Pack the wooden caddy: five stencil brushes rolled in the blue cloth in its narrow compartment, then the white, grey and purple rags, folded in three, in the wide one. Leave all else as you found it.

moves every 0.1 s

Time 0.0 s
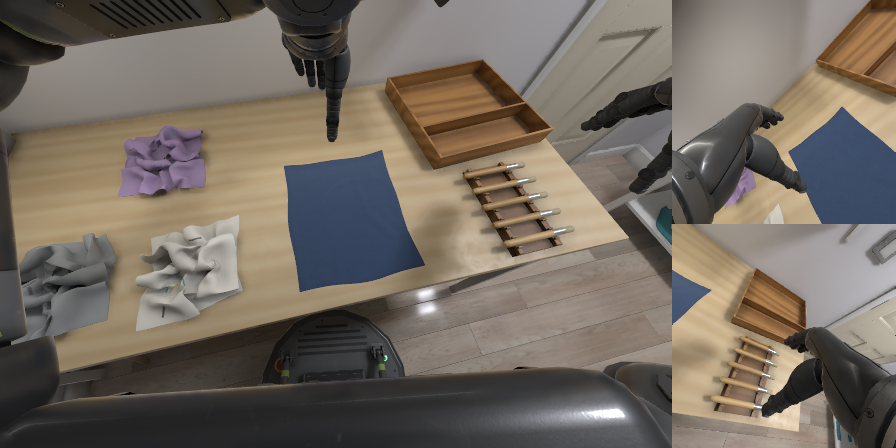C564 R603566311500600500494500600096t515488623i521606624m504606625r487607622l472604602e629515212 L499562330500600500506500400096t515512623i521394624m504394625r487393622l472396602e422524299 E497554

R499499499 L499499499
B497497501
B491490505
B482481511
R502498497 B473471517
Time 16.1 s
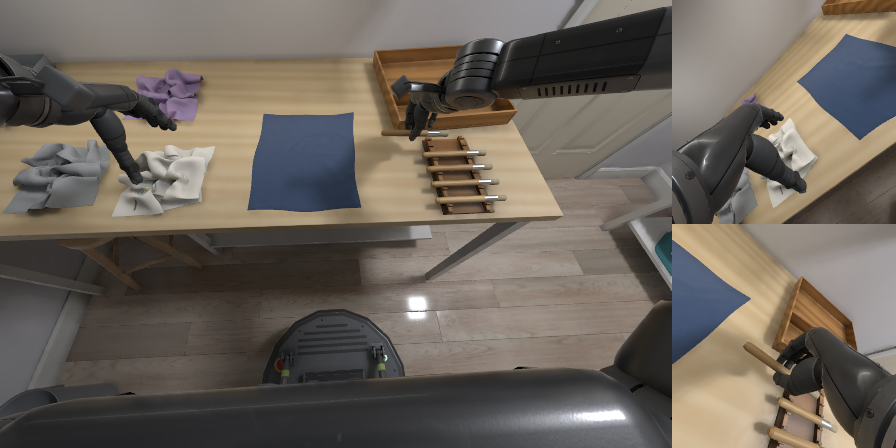C564 R548604362500600500495500600011t515534624i521560626m503560626r487559622l472556609e602519292 L425577321500600500488500401096t515512623i521394624m504394625r487393622l472396602e366546243 E497554

R452499492e476507519
R451499492e483525520 Le500499500
R453500492e490548522
R467499494e498546515
R486498496501500501500
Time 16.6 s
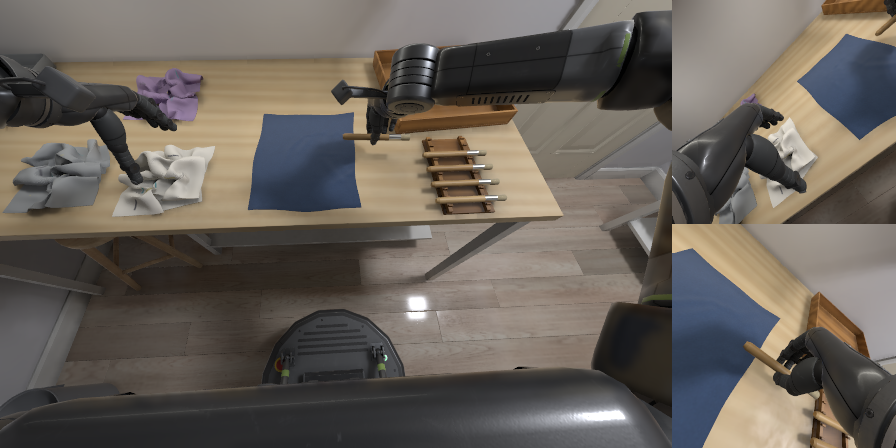C564 R523604358500600499495501600011t515534624i521560626m503560626r487559622l472556609e595533301 L425578321500600500488500401096t515512623i521394624m504394625r487393622l472396602e367546242 E497554

hold
hold
hold
hold
hold
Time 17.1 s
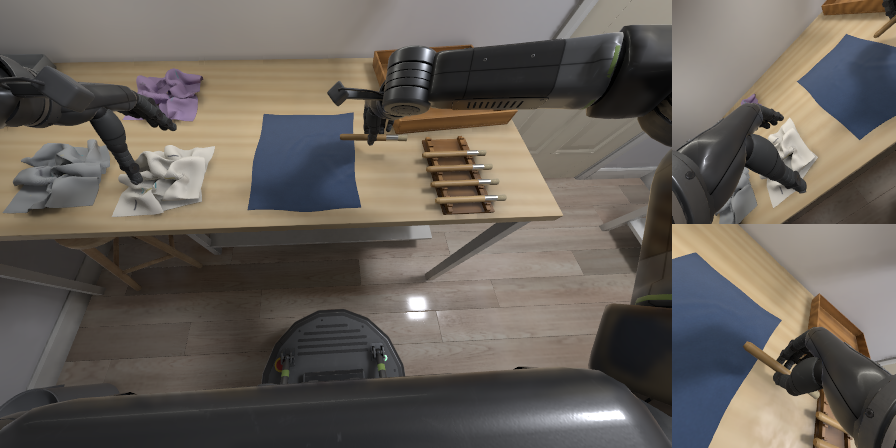C564 R523604358500600501494499600011t515534624i521560626m503560626r487559622l472556609e595535302 L425577321500600500488500401096t515512623i521394624m504394625r487393622l472396602e366546243 E497554

hold
hold
R501499499t498511496
hold
hold
R504493499e500491498
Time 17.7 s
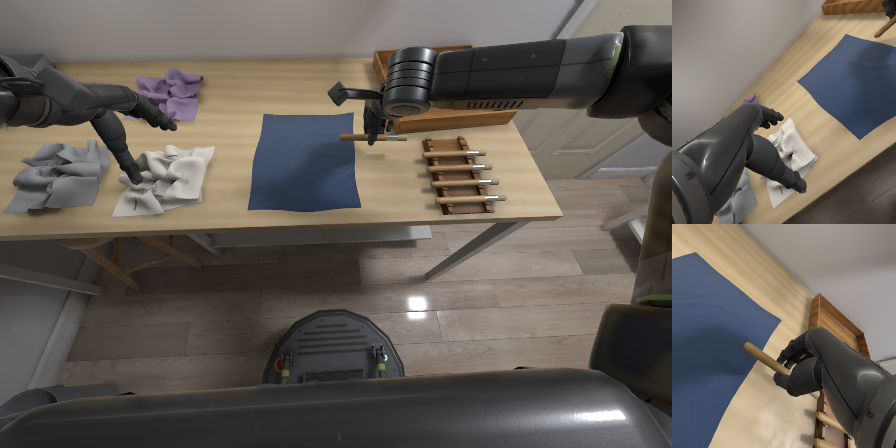C564 R523604358500600500494499600011t515534624i521560626m503560626r487559622l472556609e595534302 L425577321500600500488500401096t515512623i521394624m504394625r487393622l472396602e366546242 E497554

R508486498e503482494
R513477498500500500500
R515472497
R516470497
R515471497
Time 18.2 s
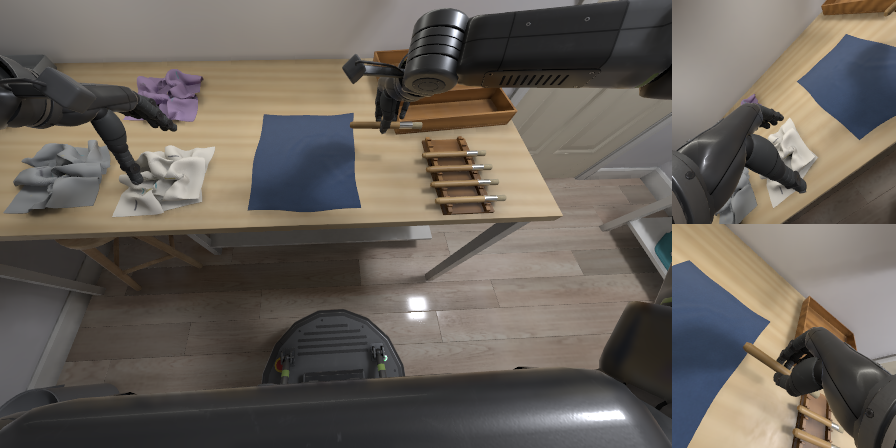C564 R529592357499600501494499600011t515534624i521560626m503560626r487559622l472556609e599527297 L425578321500600500488500401096t515512623i521394624m504394625r487393622l472396602e366546243 E497554

R514475498
R512479498499500499500
R509484498
R506488499
R503493499
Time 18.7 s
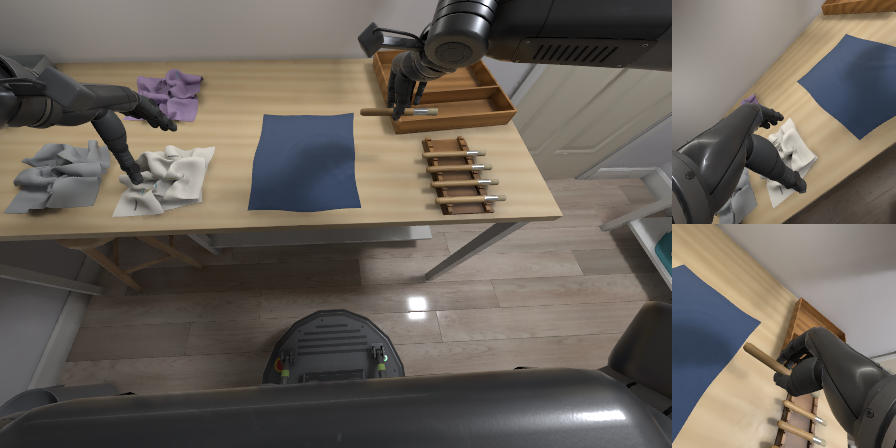C564 R533585357500600500494501600011t515534624i521560626m503560626r487559622l472556609e603523293 L425578321500600500488500401096t515512623i521394624m504394625r487393622l472396602e366546243 E497554

hold
R501499499r501497499
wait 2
R506499495
R511500490
R519501485
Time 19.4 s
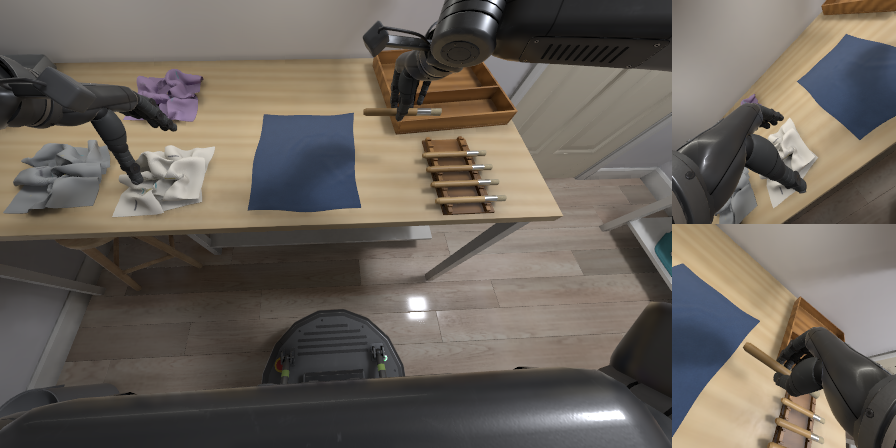C564 R535584355500600500494500600011t515534624i521560626m503560626r488559622l472556609e605522291 L425578321500600500488500401096t515512623i521394624m504394625r487393622l472396602e366546243 E497554

R523502481
R529502476
R532503473e530502471
R535504471e531504467
R536503470
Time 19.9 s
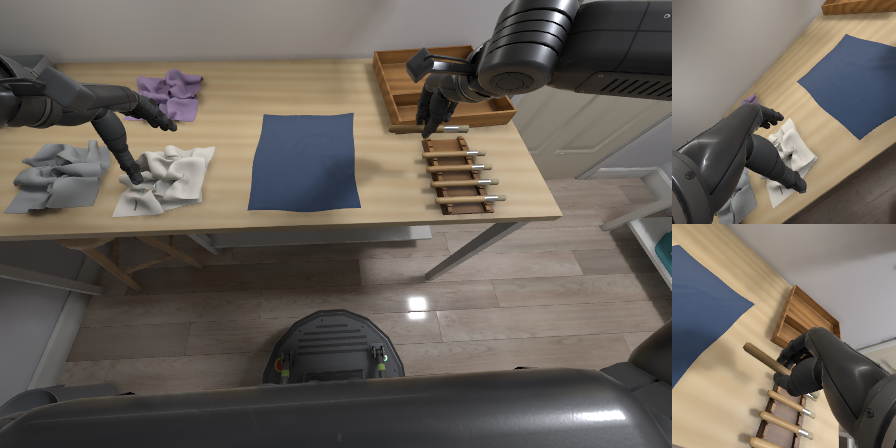C564 R547586345500600500494500600011t515534624i521560626m503560626r488559622l472556609e618524280 L425578321500600500488500401096t515512623i521394624m504394625r487393622l472396602e366546243 E497554

R536503470500500500500
R535503471
R533503473
R530503475500500500500
R526502478
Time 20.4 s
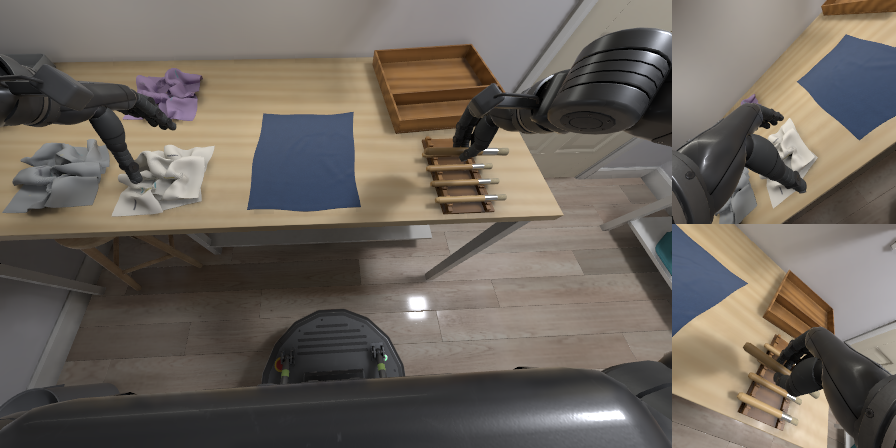C564 R565588331500600500494500600011t515534624i521560626m503560626r488559622l472556609e632532261 L424577321500600500488500401096t515512623i521394624m504394625r487393622l472396602e366546243 E497554

R522502481
R519501484
R516501487
R512500490
R508500493
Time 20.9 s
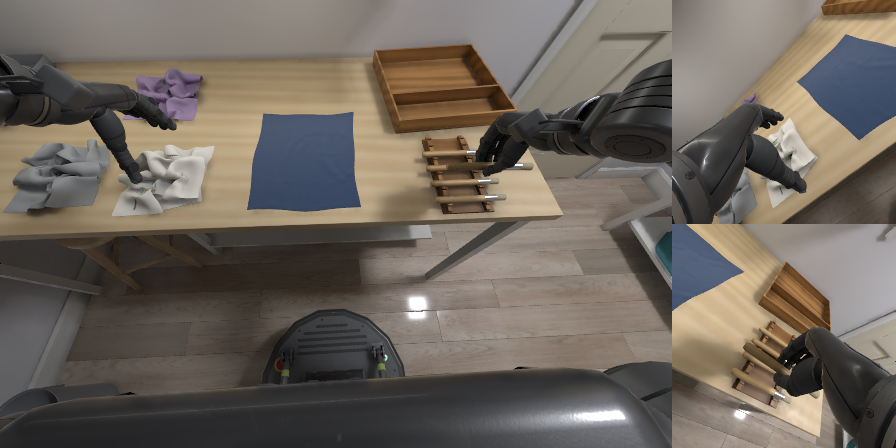C564 R574589324500600500494500600011t515534624i521560626m503560626r488559622l472556609e637541248 L424577321500600500488500401096t515512623i521394624m504394625r487393622l472396602e366546243 E497554

R504500496
hold
R500499499
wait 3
R500499500
R499499500
hold
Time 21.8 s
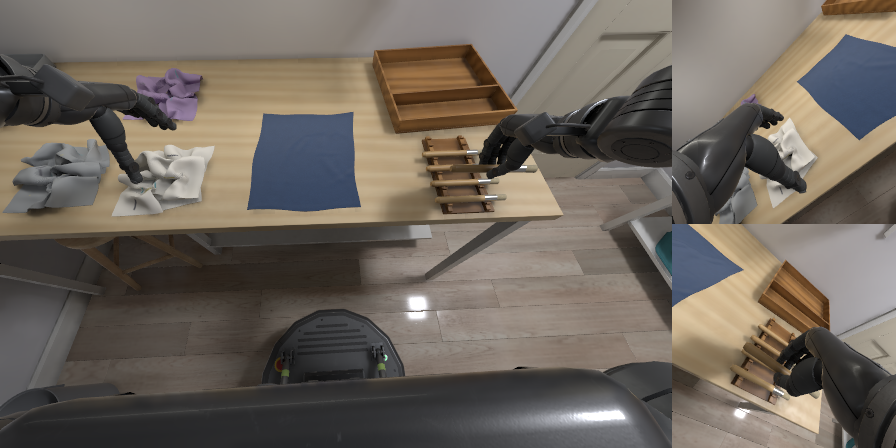C564 R575589323500600500494500600011t515534624i521560626m503560626r488559622l472556609e637542247 L424577321500600500488500401096t515512623i521394624m504394625r487393622l472396602e366546243 E497554

hold
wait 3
R501499500500501500500
R502499499
R504498499
R505498499500501500500t499511497
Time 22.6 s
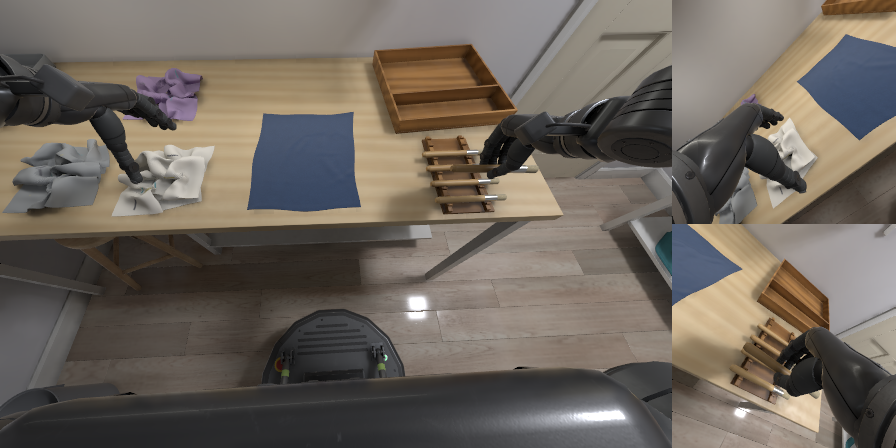C564 R575589322500600500495500600011t515534624i521560626m503560626r488559622l472556609e637543247 L425577321500600500488500401096t515512623i521394624m504394625r487393622l472396602e366546243 E497554

R506498499500502500500
R506498498500502499500e500500495
R507498498501502499500e500499494
R508498498501502499500e500500494
R508499498500503500500e501501493
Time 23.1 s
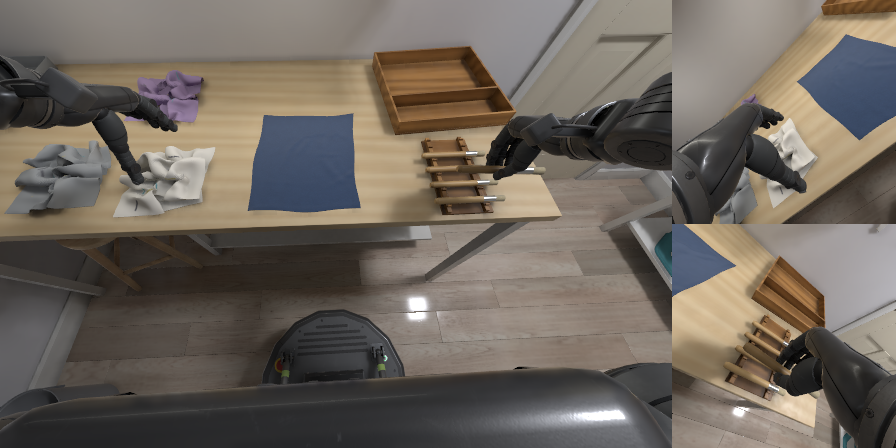C564 R579589323501600501498499600011t515534624i521560626m503559625r488558622l472556609e638544245 L424578322500600500488500401096t515512623i521394624m504394625r487393622l472396602e366546243 E497554

R508499497e500503494 Le499503502
R507499498500502500500e500503494
R507500498500502500500e501505495
R506500498500503500500e500506495
R506500497e501506496
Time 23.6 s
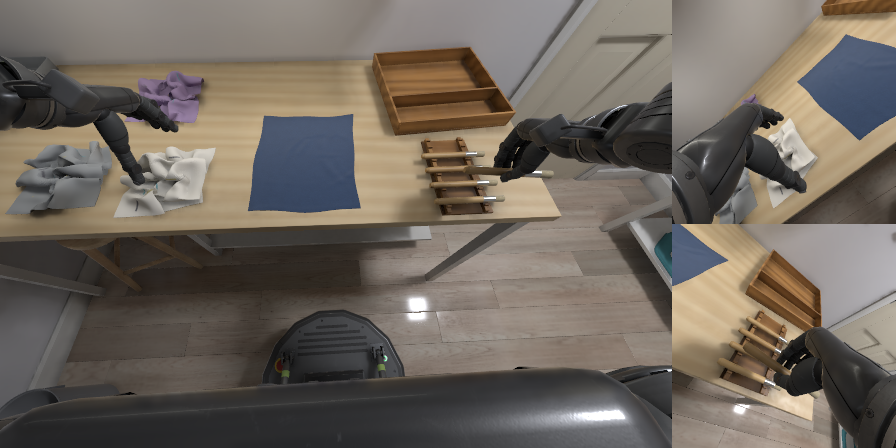C564 R582589322501600500503500600011t515534624i521560626m503559625r488558622l472556609e638546242 L424578322500600500488500401096t515512623i521394624m504394625r487393622l472396602e366547243 E497554

R504500497500502501500e501507496
R503500498
R501501499500501501500
R500501499500500501500e500507500
R498501499e500508500
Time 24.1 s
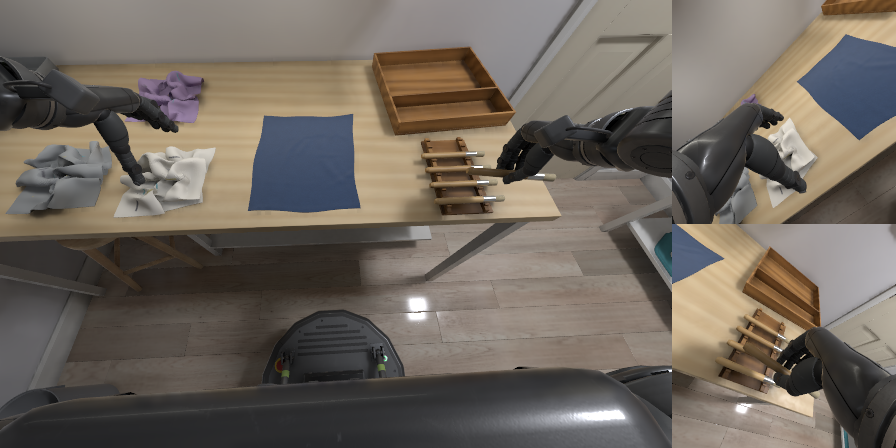C564 R583590321499600500504500600011t515534624i521560626m503559625r488558622l472556609e639549240 L424578322500600500488500401096t515512623i521394624m504394625r487393622l472396602e366547243 E497554

R497501500500499501500e500501501 Le500500500
R495499501500499501500e500493502
R494499501500499501500e499490503
R494501500499499501500e499491504
R493500501500498501500
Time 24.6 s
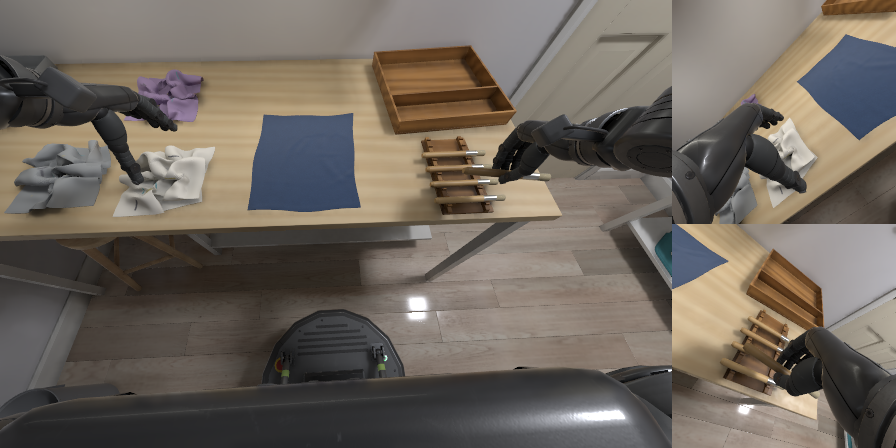C564 R581590321498600500503500600011t515534624i521560626m503559625r488558622l472556609e639547242 L424578322500600500488500401096t515512623i521394624m504394625r487393622l472396602e366547243 E497554

R493499501500498501500
R492499501500497500500
R493498502
R493498502500498499500e496477505
R493498501500498499500e491444502
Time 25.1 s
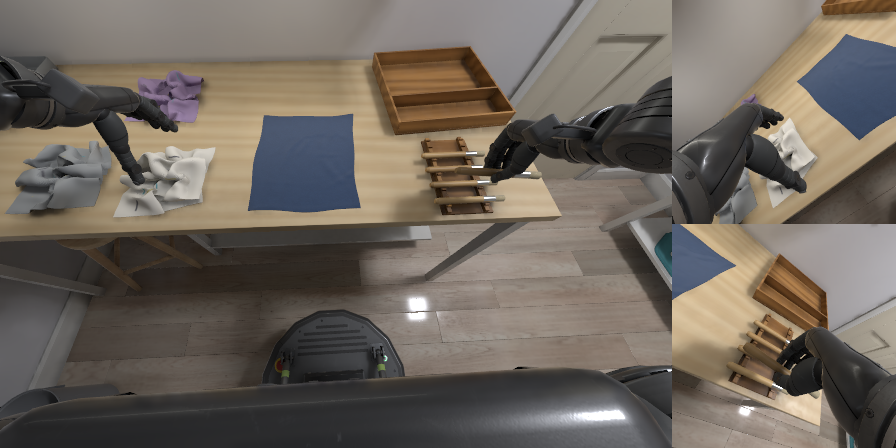C564 R578590322497600499500501600011t515534624i521560626m503559625r488558622l472556609e638542244 L424578322500600500488500401096t515512623i521394624m504394625r487393622l472396602e366547243 E497554

R494497501501497499500
R496496500
R496499500500498499500
R497499501
R497498501500499499500
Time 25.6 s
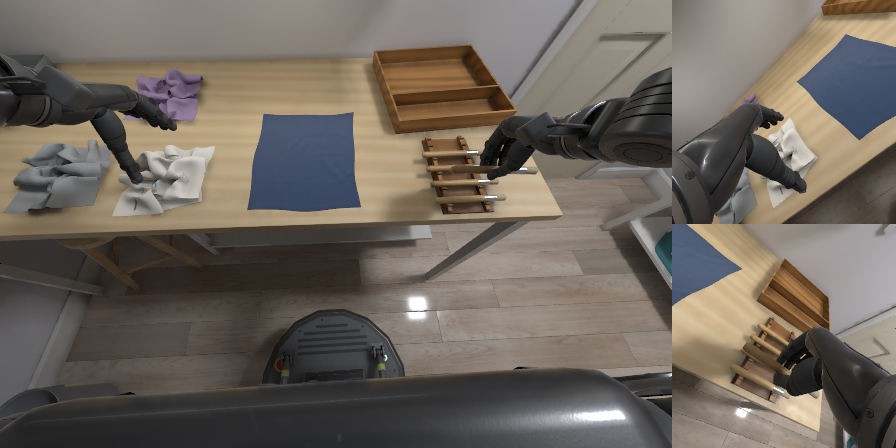C564 R575589323499600500495500600011t515534624i521560626m503559625r488558622l472556609e634526246 L424577321500600500488500401096t515512623i521394624m504394625r487393622l472396602e366546243 E497554

R497498500500499500500t500511497
hold
hold
R500499500
hold
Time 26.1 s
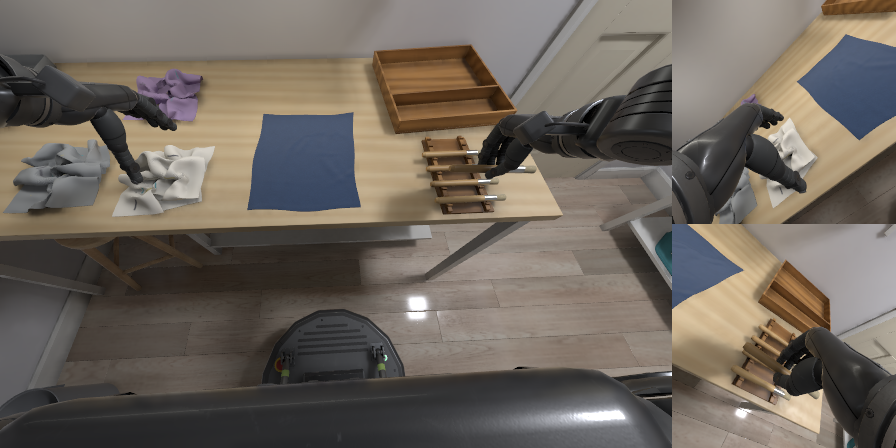C564 R574589323499600500495500600011t515534625i521560626m503559625r488558622l472556609e634525246 L424577321500600500488500401096t515512623i521394624m504394625r487393622l472396602e366546243 E497554

hold
hold
R506499499500500499500
R513499499
R521498499
R524499499
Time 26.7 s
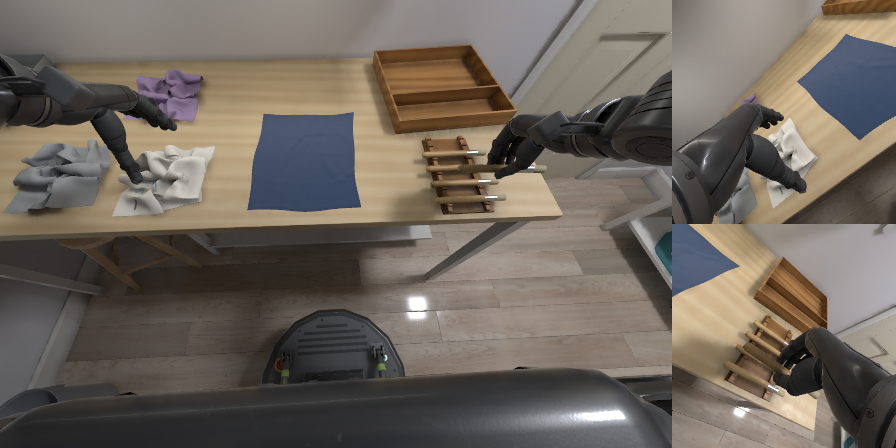C564 R580589323500600500495500600011t515534625i521560626m503559625r488558622l472556609e636531243 L425577321500600500488500401096t515512623i521394624m504394625r487393622l472396602e366546243 E497554

R523499499e508533484
R520500499e503505484
R518499499e499482484
R517499498e497476485
R515498499e497480488
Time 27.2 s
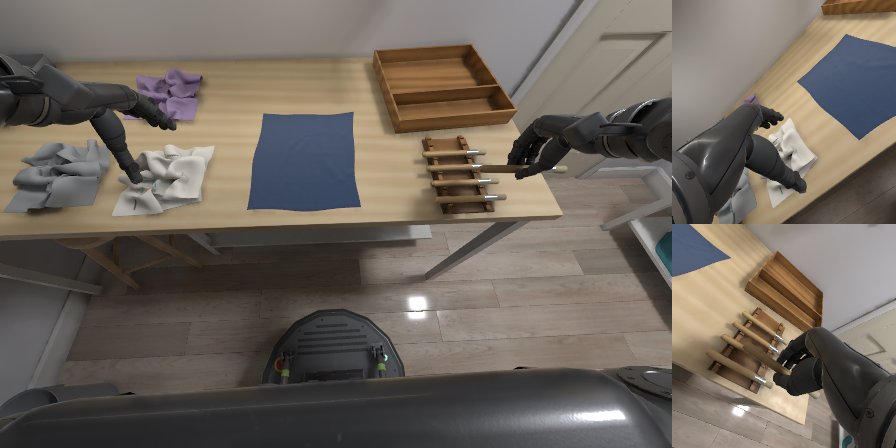C564 R589589322500600500494500600011t515534625i521560626m503559625r488558622l472556609e638534235 L424577321500600500488500401096t515512623i521394624m504394625r487393622l472396602e366546243 E497554

R513498499e497485491
R508499500
R504499500
R501499500
hold
hold
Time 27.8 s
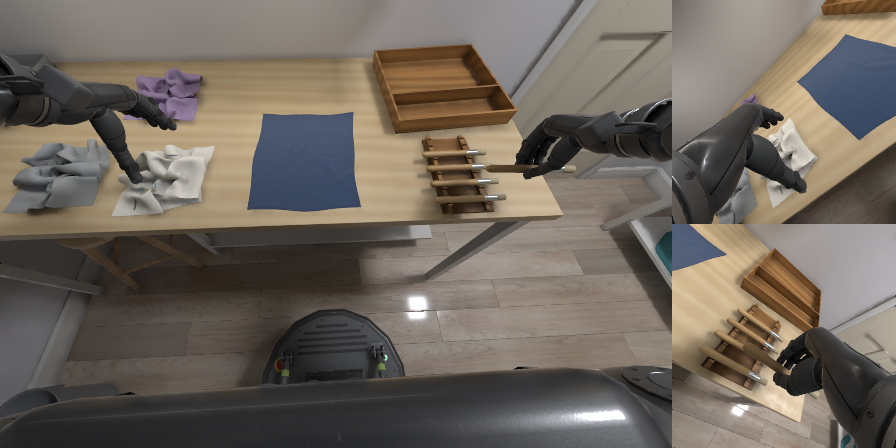C564 R592589323500600500495500600011t515534625i521560626m503559625r488558622l472556609e637529233 L424577321500600500488500401096t515512623i521394624m504394625r487393622l472396602e366546243 E497554

hold
Re503510499
Re504519501
Re505525501
Re504522501
Re503519501
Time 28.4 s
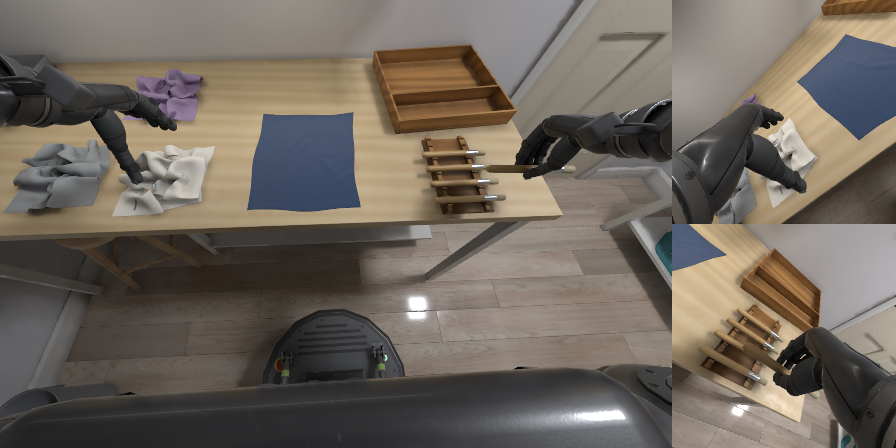C564 R592589323500600500495500600011t515534625i521560626m503559625r488558622l472556609e638537233 L424577321500600500488500401096t515512623i521394624m504394625r487393622l472396602e366546243 E497554

Re502515501
Re501512502
Re501510501
Re501509501
hold
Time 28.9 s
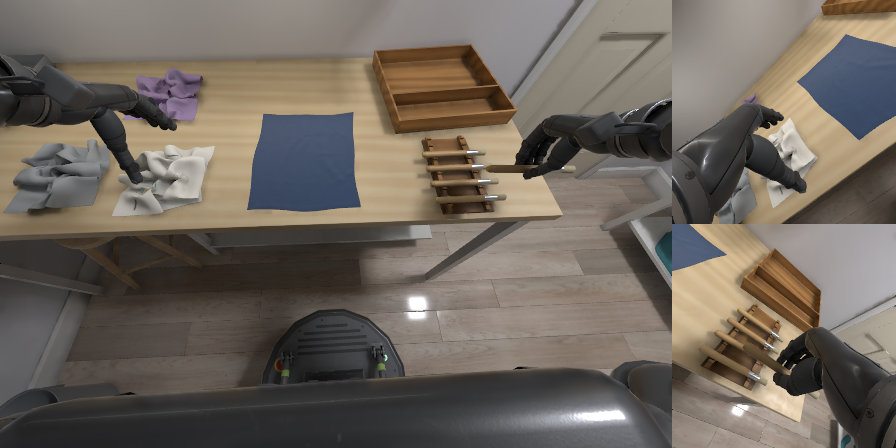C564 R592589323500600500495500600011t515534625i521560626m503559625r488558622l472556609e639543233 L424577321500600500488500401096t515512623i521394624m504394625r487393622l472396602e366546243 E497554

Re501507501
hold
Re501507501
hold
hold
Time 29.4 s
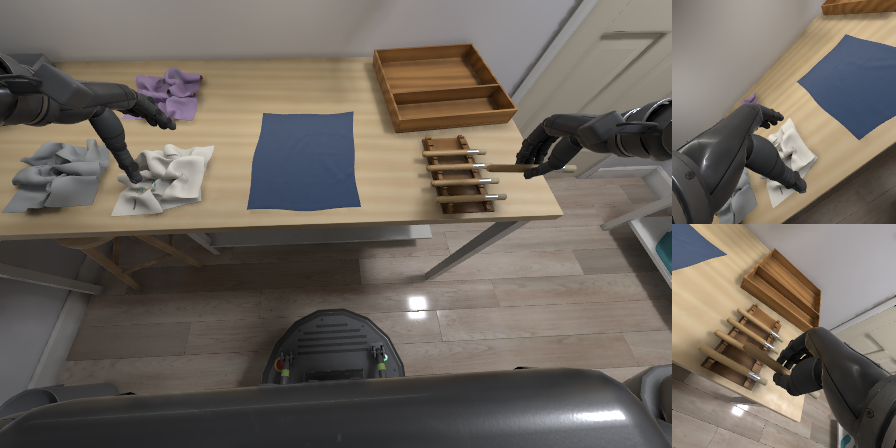C564 R592588322500600500495500600011t515534625i521560626m503559625r488558622l472556609e639546234 L424577321500600500488500401096t515512623i521394624m504394625r487393622l472396602e366546243 E497554

hold
hold
R492500501
R484501503
R474503506
R468503508
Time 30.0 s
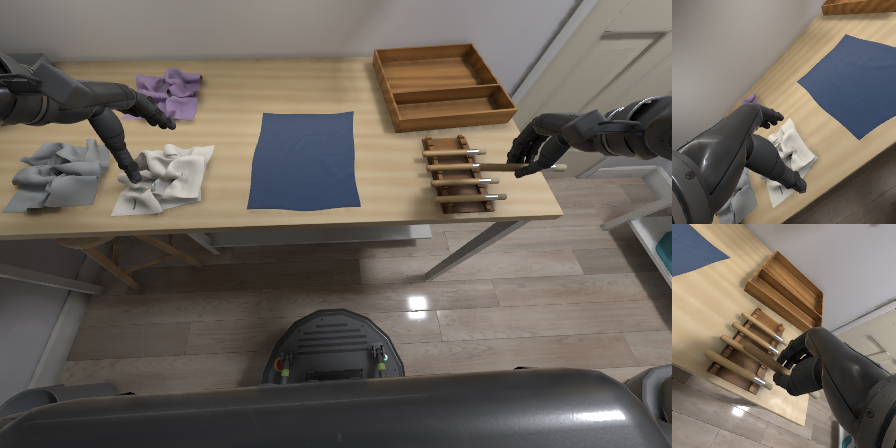C564 R588589323500600500495500600011t515534625i521560626m503559625r488558622l472556609e639548239 L424577321500600500488500401096t515512623i521394624m504394625r487393622l472396602e366546243 E497554

R460504510e493515542
R455504511501499500500
R452504512
R451506512
R451506512
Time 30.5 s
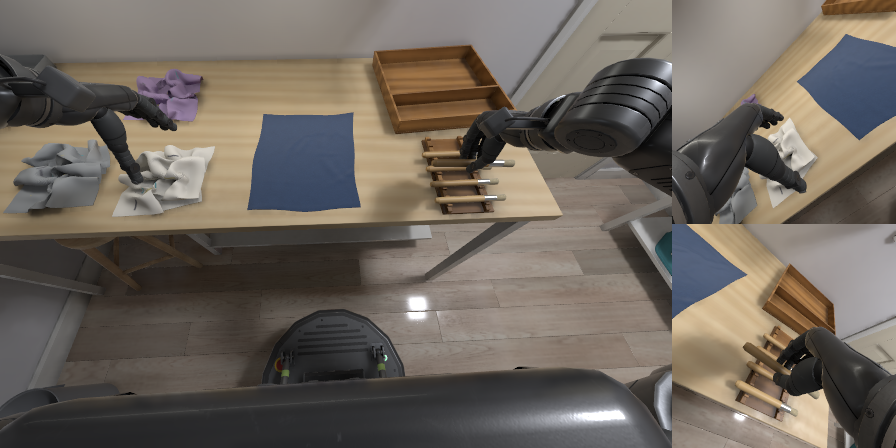C564 R566592329500600500494500600011t515534625i521560626m503559625r488558622l472556609e633557262 L424577321500600500488500401096t515512623i521394624m504394625r487393622l472396602e366547243 E497554

R452505512
R452505511
R451505511e465511547
R452505511e463508543
R452504512
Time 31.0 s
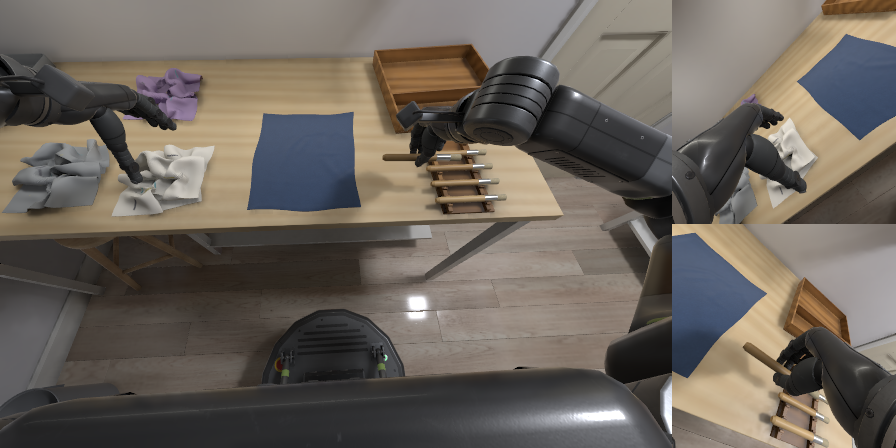C564 R542595335500600500494500600011t515534625i521560626m503559625r488558622l472556609e617563285 L425577321500600500488500401096t515512623i521394624m504394625r487393622l472396602e366546243 E497554

R452504511
R453505511
R453505511
R453505511
R452505511e455502523
